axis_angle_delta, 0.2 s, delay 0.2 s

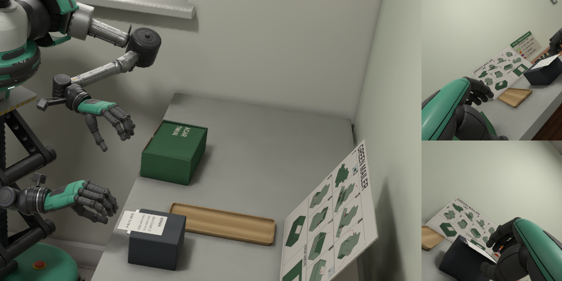R 620 -269 85, 81 32 -50, 46 17 87, 26, tips 15 26 124, 21 67 125, 4 67 125, -12 68 122, -27 70 109. L 460 -18 115, 66 -9 -75, -74 7 -67, 71, tips 15 -4 124, 21 -90 125, 4 -90 125, -13 -91 122, -27 -93 108. Base. Camera 1374 -1396 975, -37 81 -45, 88 47 11

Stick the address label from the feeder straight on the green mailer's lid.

right position: 3.1 1.4 -0.8; rotation: 0.33 -0.94 0.05 3.5; gripper: 1.9; thumb: 0.1 0.4 -0.1; index: 0.0 -0.2 0.0; middle: 0.0 -0.2 0.0; ring: 0.0 -0.2 0.0; little: 0.0 -0.1 0.0
left position: 0.0 0.0 0.0; gripper: 7.1; thumb: 0.0 0.0 0.0; index: 0.0 0.0 0.0; middle: 0.0 0.0 0.0; ring: 0.0 0.0 0.0; little: 0.0 0.0 0.0
base: 0.0 0.0 0.0
